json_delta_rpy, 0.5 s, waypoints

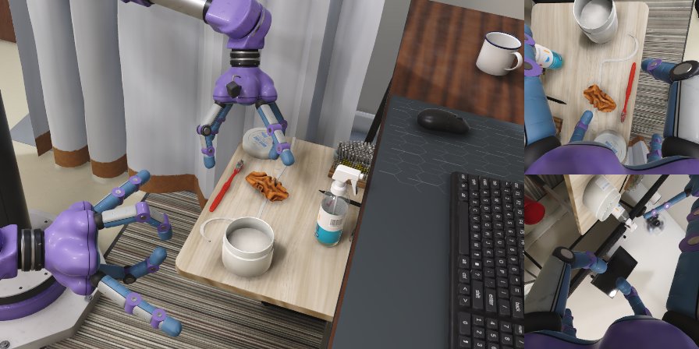R 691 -175 169, 67 72 -16, 17 6 98, 30, tips 0 -25 163, 146 0 158, 0 25 163, -146 0 157. L 635 160 97, 30 -36 -88, -48 -86 19, 134, tips 0 81 179, 145 0 158, 0 -72 179, -146 0 158. Camera 1060 -666 849, -32 69 -65, 86 49 10

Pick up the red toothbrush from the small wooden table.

{"right": {"position": {"x": 0.1, "y": 0.1, "z": -0.2}, "grip": 0.16, "thumb": {"thumb_x": 0.0, "thumb_y": 0.1, "thumb_z": 0.0}, "index": {"index_x": 0.8, "index_y": 0.0, "index_z": -0.3}, "middle": {"middle_x": 0.0, "middle_y": 0.7, "middle_z": 0.2}, "ring": {"ring_x": -0.3, "ring_y": -0.3, "ring_z": 0.7}}, "left": {"position": {"x": -28.5, "y": 42.1, "z": -24.0}, "rotation": {"roll": 3.2, "pitch": -3.4, "yaw": -8.0}, "grip": 0.49, "thumb": {"thumb_x": 0.0, "thumb_y": -18.8, "thumb_z": 0.0}, "index": {"index_x": 0.3, "index_y": 0.0, "index_z": -0.3}, "middle": {"middle_x": 0.0, "middle_y": 22.8, "middle_z": 0.1}, "ring": {"ring_x": 0.1, "ring_y": 0.0, "ring_z": 0.1}}}
